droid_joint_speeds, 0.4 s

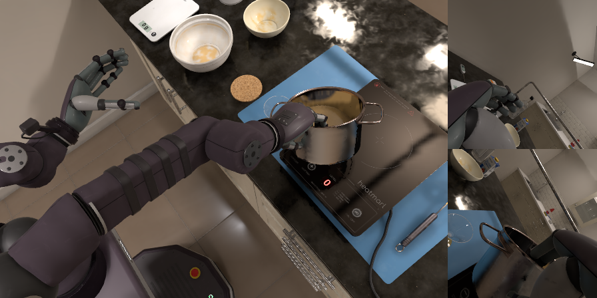R joints -71 50 -59 93 4 16 0, 693 -13 203, 29 -25 -92, 91 37 19, 1, tips 17 28 139, 22 45 139, 5 44 138, -12 45 137, -28 64 121. L joints -6 -34 12 146 59 -43 23, 462 263 365, 96 -29 -4, -29 -96 -2, 114, tips 15 24 137, 21 -109 141, 4 -109 141, -13 -110 136, -28 -111 118. Torso joints 522. Camera 439 -222 895, 14 40 -91, 79 -59 -14

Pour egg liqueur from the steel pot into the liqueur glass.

[0.03, -0.07, 0.21, -0.17, -0.24, 0.38, -0.31, 1.00, 0.000, 0.000, 0.000, 0.000, 0.000, 0.000, 0.000, 0.000, 0.000, 0.000, 0.000, 0.000, 0.000, 0.000, 0.000, 0.00, 0.00, 0.00, 0.00, 0.00, 0.00, 0.00, 0.00, 0.000, 0.000, 0.000, 0.000, 0.000, 0.000, 0.000, 0.000, 0.000, 0.000, 0.000, 0.000, 0.000, 0.000, 0.000, 0.000]
